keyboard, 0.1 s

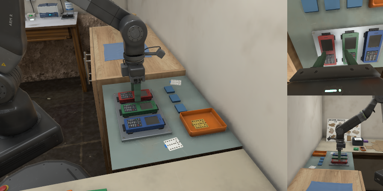R -32 420 655, 1 100 0, 21 0 -98, 60. Camera 469, -1 55 83, 100 1 0

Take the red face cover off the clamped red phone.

> a2 f1 w8
